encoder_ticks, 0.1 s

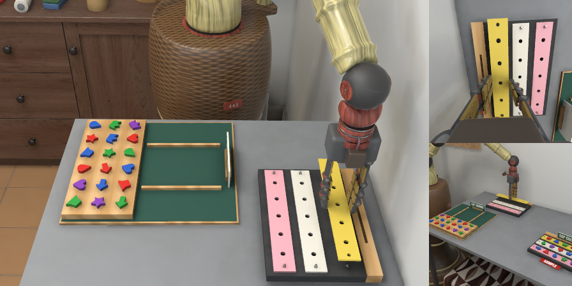R joints -1 40 20 65 0 55 22, 753 8 76, -1 -1 -100, -36 -93 1, 41. Torso joints 268. Base. Camera 1393 -511 871, -72 28 -64, 35 94 1
2041,2501,2281,2790,2045,2671,2300,41,268,0,0,2048

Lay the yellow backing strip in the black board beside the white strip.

2041,2513,2287,2787,2048,2653,2297,38,268,0,0,2048
